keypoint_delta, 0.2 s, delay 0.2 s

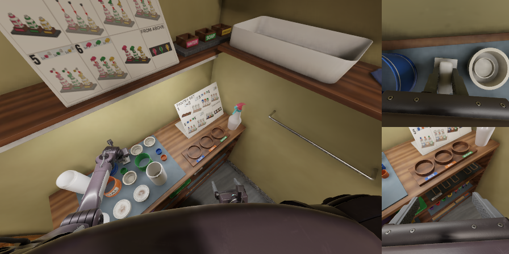R 168 671 161, -10 62 77, 99 0 13, 104. L -457 819 363, -18 94 30, 85 0 52, 23. Base. Head -7 53. Camera 1648, 0 80 60, 100 0 0

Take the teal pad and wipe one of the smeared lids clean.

R500500499500499500500500500 L515439455504500498511500510
